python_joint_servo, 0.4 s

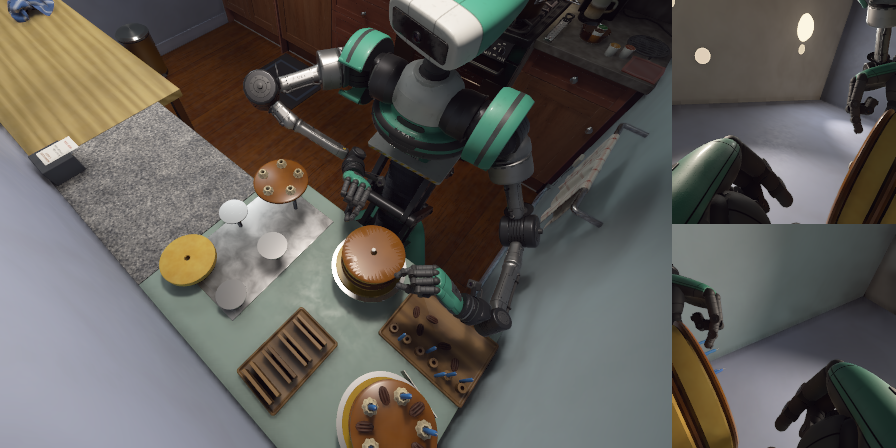R joints 92 40 -126 139 -55 -81 87, 398 22 200, 93 27 -26, 8 53 85, 7, tips 15 31 124, 15 62 125, 7 43 72, -10 40 66, -21 39 59. L joints 12 39 7 96 142 -74 -105, 466 219 202, 48 -82 -30, 26 46 -85, 7, tips 15 -31 124, 15 -62 125, 7 -43 74, -10 -40 64, -22 -39 59. Torso joints 276. Base. Camera 755 240 887, -40 -29 -87, -61 79 1
right.servo_j([1.612, 0.706, -2.202, 2.434, -0.965, -1.408, 1.523])
right.gripper.move(0.007)
right.move_thumb(0.015, 0.031, 0.124)
right.move_index(0.015, 0.062, 0.125)
right.move_middle(0.007, 0.043, 0.072)
right.move_ring(-0.010, 0.040, 0.066)
right.move_little(-0.021, 0.039, 0.059)
left.servo_j([0.201, 0.678, 0.115, 1.678, 2.471, -1.298, -1.839])
left.gripper.move(0.007)
left.move_thumb(0.015, -0.031, 0.124)
left.move_index(0.015, -0.062, 0.125)
left.move_middle(0.007, -0.043, 0.074)
left.move_ring(-0.010, -0.040, 0.064)
left.move_little(-0.022, -0.039, 0.059)
torso.move(0.276)
base.move(0.000, 0.000, 0.000)

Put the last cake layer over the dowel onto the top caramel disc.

right.servo_j([1.602, 0.657, -1.993, 2.354, -0.696, -1.448, 1.565])
right.gripper.move(0.044)
right.move_thumb(0.015, 0.004, 0.124)
right.move_index(0.015, 0.090, 0.126)
right.move_middle(0.007, 0.043, 0.074)
right.move_little(-0.021, 0.039, 0.060)
left.servo_j([0.372, 0.754, -0.016, 1.727, 2.402, -1.002, -1.489])
left.gripper.move(0.044)
left.move_thumb(0.015, -0.004, 0.124)
left.move_index(0.015, -0.090, 0.125)
left.move_ring(-0.010, -0.040, 0.066)
left.move_little(-0.021, -0.040, 0.058)
